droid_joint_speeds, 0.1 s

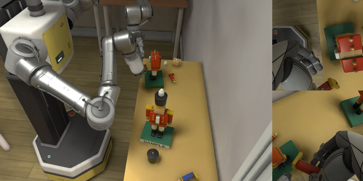R joints 65 32 -56 130 66 -102 158, 503 53 173, -15 65 -75, 57 -56 -60, 14, tips 16 34 134, 26 64 135, 6 64 135, -11 46 60. L joints 89 72 -87 122 -82 57 15, 503 119 195, 46 -69 -56, 40 -41 82, 39, tips 14 -23 134, 26 -78 135, 7 -78 136, -11 -44 71. Torso joints 639. Base. Camera 689 -835 899, -16 70 -70, 98 21 -1

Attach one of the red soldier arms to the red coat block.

[0.00, 0.00, 0.00, -0.01, 0.00, 0.00, -0.01, 0.99, 0.000, 0.000, 0.000, 0.000, 0.000, 0.000, 0.000, 0.000, 0.000, 0.000, 0.000, 0.000, -0.02, -0.06, -0.01, -0.07, -0.01, -0.01, -0.01, 0.66, -0.001, -0.032, 0.000, 0.000, 0.020, 0.000, 0.000, 0.031, 0.000, 0.000, 0.000, 0.000, 0.000, 0.000, 0.000, 0.00]
